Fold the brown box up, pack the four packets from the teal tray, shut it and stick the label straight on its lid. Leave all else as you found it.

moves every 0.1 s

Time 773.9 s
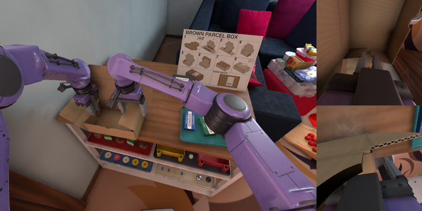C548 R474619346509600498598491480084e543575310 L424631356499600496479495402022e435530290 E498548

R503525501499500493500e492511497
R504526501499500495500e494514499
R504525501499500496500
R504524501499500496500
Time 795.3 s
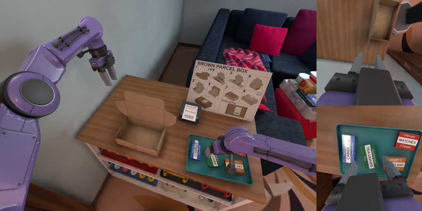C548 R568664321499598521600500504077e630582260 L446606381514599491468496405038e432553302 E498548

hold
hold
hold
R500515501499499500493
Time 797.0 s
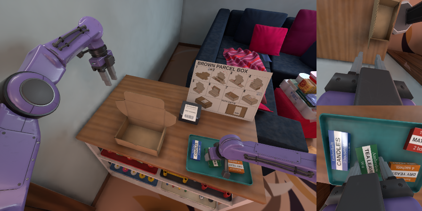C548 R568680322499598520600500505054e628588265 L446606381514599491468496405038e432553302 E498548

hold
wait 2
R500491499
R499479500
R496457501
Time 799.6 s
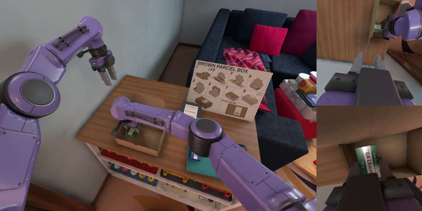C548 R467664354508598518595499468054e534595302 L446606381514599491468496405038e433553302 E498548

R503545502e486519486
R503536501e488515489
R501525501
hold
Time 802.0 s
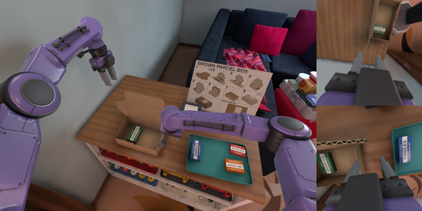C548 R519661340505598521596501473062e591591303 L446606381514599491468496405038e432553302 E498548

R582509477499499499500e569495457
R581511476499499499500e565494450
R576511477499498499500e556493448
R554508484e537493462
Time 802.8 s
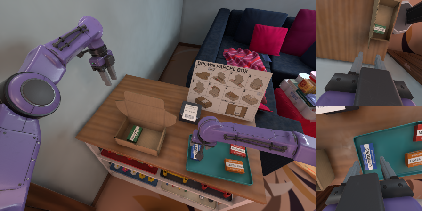C548 R550664331505598520597500475062e618588282 L446606381514599491468496405038e432553302 E498548

hold
hold
R500513500500500500495
R499526501
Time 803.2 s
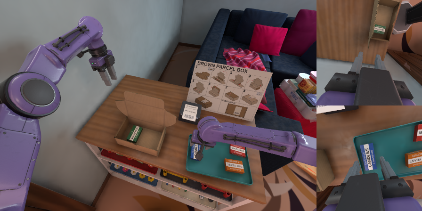C548 R550666332505598520597500475057e618588282 L446606381514599491468496405038e432553302 E498548

R498535501
R499533500
R500527500e495513501
R500520499
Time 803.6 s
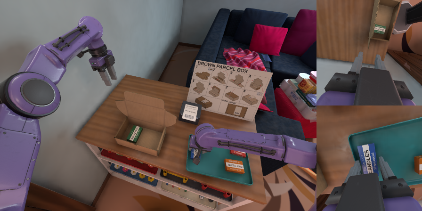C548 R550678332505598519597500475057e616593284 L446606381514599491468496405038e432553302 E498548

R500511500
R500505499
hold
hold
R500500500
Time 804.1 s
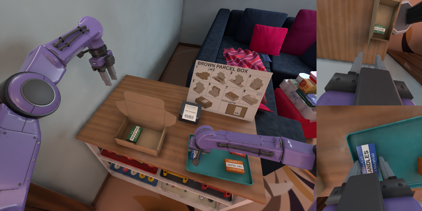C548 R550680331505598520597500475057e615594283 L446606381514599491468496405038e432553302 E498548

R500500500500500500475
hold
hold
hold
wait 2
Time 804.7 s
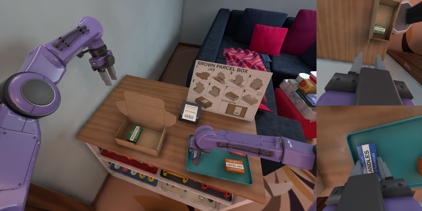C548 R550680332505598520597500475047e615594283 L446606381514599491468496405038e432553302 E498548

R500491500
R500479500
R497457501
R491440500500501500500e505479501
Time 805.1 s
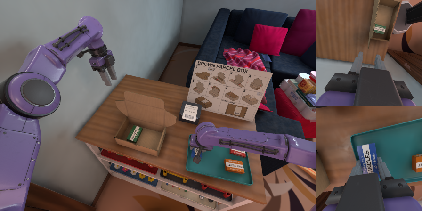C548 R549671332505598520597500475047e616592283 L446606381514599491468496405038e432553302 E498548

R473438499e494482513
R453450498500502500500e476489529
R434470501499502499500e455496545
R425486507499503499500e442501549
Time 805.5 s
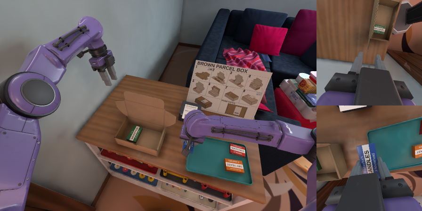C548 R533655332506598519596500473047e610587291 L446606381514599491468496405038e432553302 E498548

R422496516500503500500e433504546
R423499524e429504539
R425499529501502501500e427505531
R428501531501502501500e426506523
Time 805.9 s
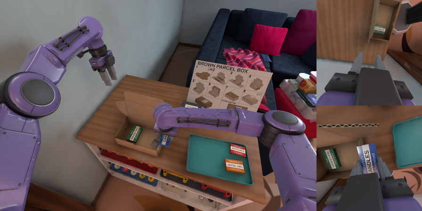C548 R507655340507598519595499470047e586588306 L446606381514599491468496405038e432553302 E498548

R433513530e428512514
R442527526501501501500e436518505
R462539517e455523498
R483544508e475524495
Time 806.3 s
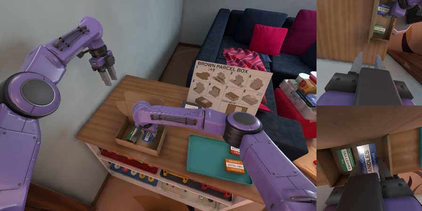C548 R488664347508598518595498468047e563593309 L446606381514599491468496405038e433553302 E498548

R497546502e490523493
R502545500e494522493
R502536500
R501525500
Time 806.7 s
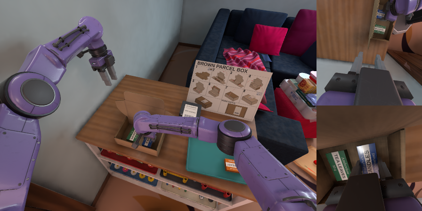C548 R488678348507598519595500468047e558600307 L446606381514599491468496405038e432553302 E498548

R501512501
R501505500500500500510
hold
hold
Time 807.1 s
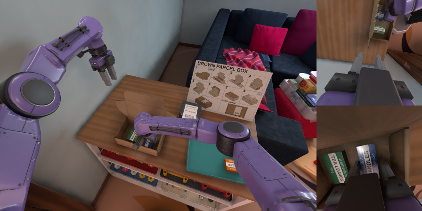C548 R488680348507598519595500468057e558602306 L446606381514599491468496405038e432553302 E498548

hold
hold
hold
hold
R500488500
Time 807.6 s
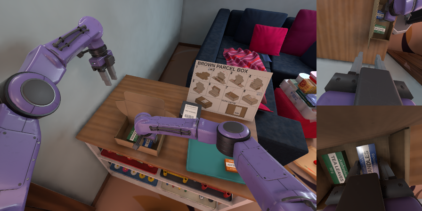C548 R488680348507598519595499468057e558602306 L446606381514599491468496405038e432553302 E498548

R500473500e507489504
R499450499e511479507
R503438495500498500500e518472508
R524450488500488500500e541477504
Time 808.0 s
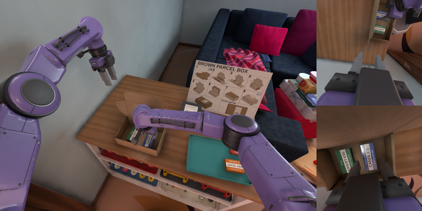C548 R488664347506598520595500470057e562596308 L446606381514599491468496405038e432553302 E498548

R549474481500476500500e566488495
R569496476499468500500e583499483
R576502474499465500503e585500473
R577504473499464500500e585499462
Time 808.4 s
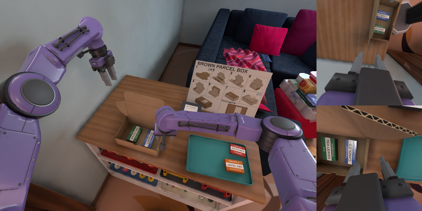C548 R510660339498598521600501506060e586593304 L446606381514599491468496405038e432553302 E498548

R576504473499464499504e579497454
R575505473499464499500e574494446
R575505473499464499505e567489440
R575505473499464500500e560484435
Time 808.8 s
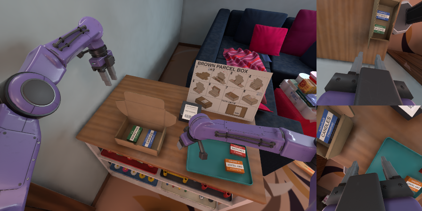C548 R537661330490598518588500547069e613591287 L446606381514599491468496405038e432553302 E498548

R576504473500464500505e550481432
R576505473500464500500e541478431
R575505473500464499500e533476432
R575504474499464499500e523477436
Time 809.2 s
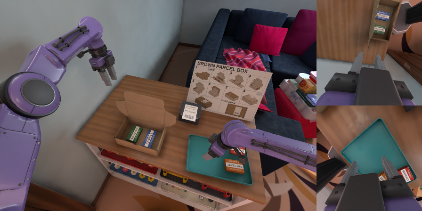C548 R563663321483598513560500580074e629584263 L446606381514599491468496405038e432553302 E498548

R575504474499464500500
R575504474499464500500
R571504476500466500500
R550502483500476500500
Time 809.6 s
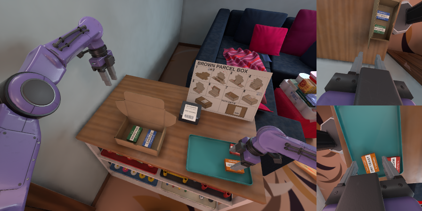C548 R588664313479598504522500598074e634576244 L446606381514599491468496405038e432553302 E498548

R525501491
hold
hold
hold
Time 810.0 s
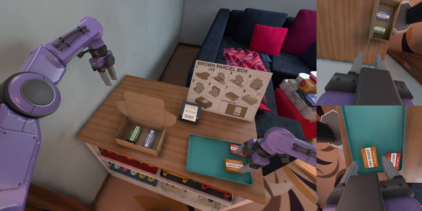C548 R592664311479598503516501599074e634575240 L446606381514599491468496405038e432553302 E498548

hold
hold
R501513500500500500495
R501526500
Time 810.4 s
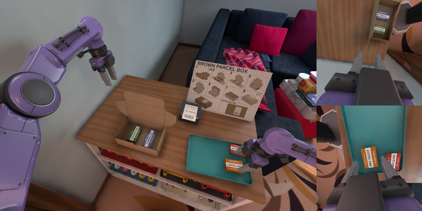C548 R592666312479598503516501599069e634575241 L446606381514599491468496405038e432553302 E498548

R501535500
R501533500
R501527500
R500520499
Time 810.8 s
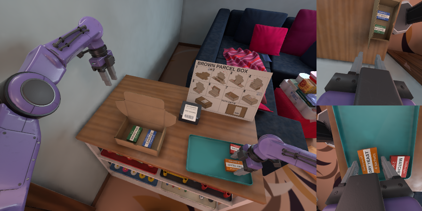C548 R592678311479598502516501599069e634578245 L446606381514599491468496405038e432553302 E498548

R500512500
hold
hold
hold
R500500499500500500470
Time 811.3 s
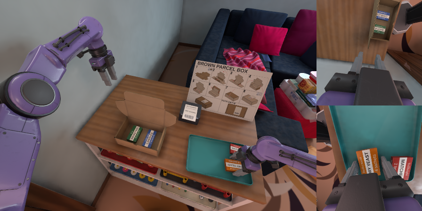C548 R592680311479598503516501599069e633579247 L446606381514599491468496405038e432553302 E498548

hold
hold
R500499500
hold
hold
R500500500
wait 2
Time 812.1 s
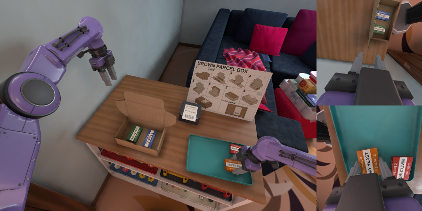C548 R592680311479598503516501599053e633579247 L446606381514599491468496405038e432553302 E498548

R500491500
R499479500
R495457502
R487442504500501500500
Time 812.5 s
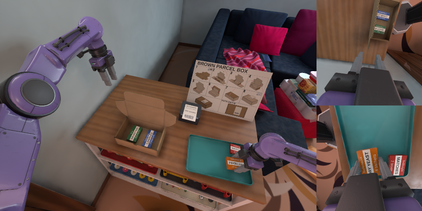C548 R591671312479598503516500599053e634577244 L446606381514599491468496405038e432553302 E498548

R471440509500504500500
R453451513500509500500
R437470518499519500500
R429486521499528500500
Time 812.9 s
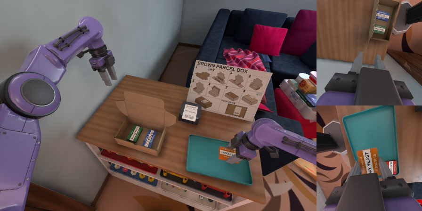C548 R575655316480598506530501595053e634577246 L446606381514599491468496405038e432553302 E498548

R425496522500535500500
R424499522501537500500e480523563
R423499521501538500500
R424499521501537501500
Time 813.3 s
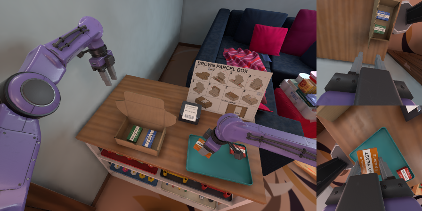C548 R549655324486598513568500573053e627584268 L446606381514599491468496405038e432553302 E498548

R424499523501537500500e453519570
R425499524501537500500e443515568
R424499526500538500500e434512564
R425499527501538500500e428506557
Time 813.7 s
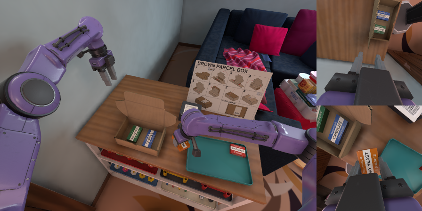C548 R523655332493598518593500536053e609590292 L446606381514599491468496405038e432553302 E498548

R426499529501537500500e422502549
R427500529501537500500e418499540
R427500530501537501500e415499530
R427500530501536501500e411497521
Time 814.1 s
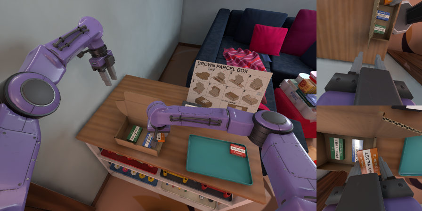C548 R498655342502598520600499492053e580590307 L446606381514599491468496405038e432553302 E498548

R427500530501529501500e409498511
R428502530501520501500e410501500
R434513527501511501500e415508489
R444526523e422514480
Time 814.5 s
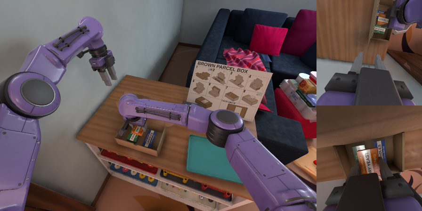C548 R476656351507598518595499469053e549590308 L446606381514599491468496405038e432553302 E498548

R464533515
R483534507
R497532502
R502531501
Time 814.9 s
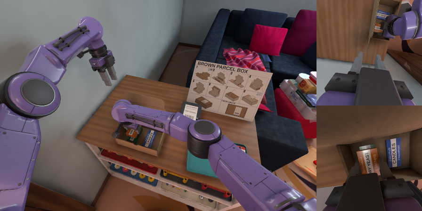C548 R467669355507598519595500468053e533595302 L446606381514599491468496405038e432553302 E498548

R502525501
R500518501
R500510500
R500504500500500500512
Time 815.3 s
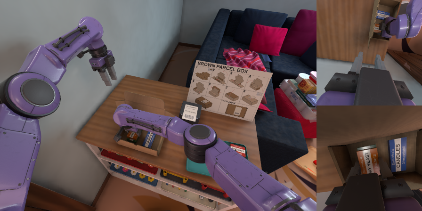C548 R467675355507598519595500468053e531598300 L446606381514599491468496405038e432553302 E498548

hold
R501501500
hold
hold
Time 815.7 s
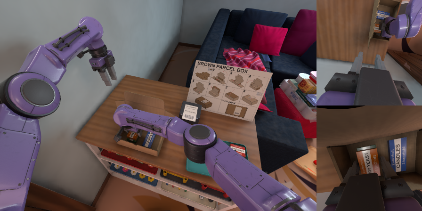C548 R467675355507598519595500468065e531598300 L446606381514599491468496405038e432553302 E498548

hold
hold
hold
R500488500
R500475500e510492508
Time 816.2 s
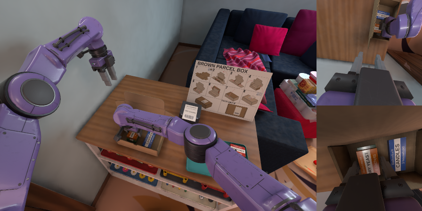C548 R467673355507598519595500468065e531598300 L446606381514599491468496405038e432553302 E498548

R500460498e515486512
R503457495500499500500e520485513
R524468492500492500500e545488518
R549484487500484500500e571495520
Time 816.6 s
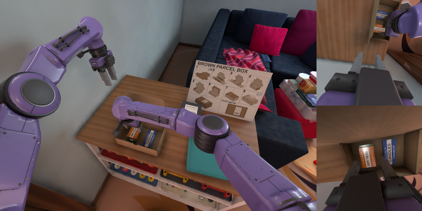C548 R470660353505598520596500473065e539593305 L446606381514599491468496405038e433553302 E498548

R570497484500477500500e592500515
R578501482499475500500e595502504
R580502481499474500500e592502493
R579502480499474499500e588502483
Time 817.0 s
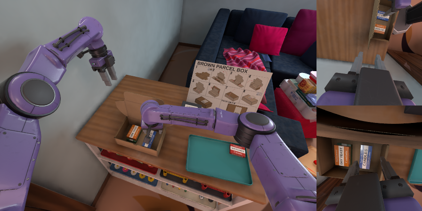C548 R496660347499598521600501503065e571593308 L446606381514599491468496405038e432553302 E498548

R578503481499474499500e583500475
R578503482499474499503e578498467
R579504484499474499500e574495460
R580504483499474499503e569494453
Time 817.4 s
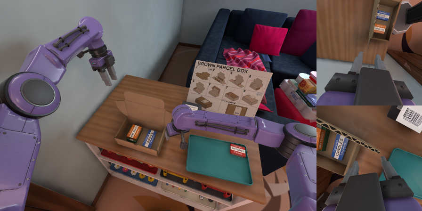C548 R523661342493598520594500533070e599592298 L446606381514599491468496405038e432553302 E498548

R580505484499474499500e563491448
R579504484499474500500e556489444
R579505484499474500500e548485443
R579504485499474500504e541484442
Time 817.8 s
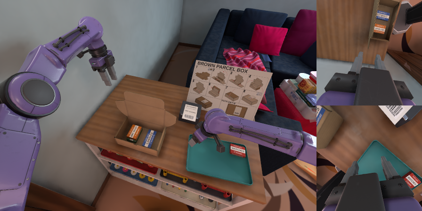C548 R551662336487598516579500561074e620589279 L446606381514599491468496405038e432553302 E498548

R579505485499474499500e534483443
R579504485500474499500
R578504485500474499500
R578503485500474500500
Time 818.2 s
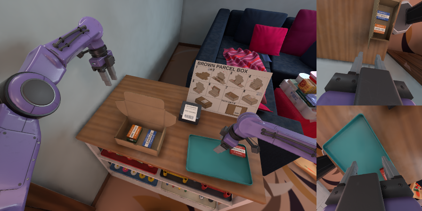C548 R578663331483598512557500582074e630583260 L446606381514599491468496405038e432553302 E498548

R578504485500474500500
R575504486500475500500
R554503490500482500500
R528501495
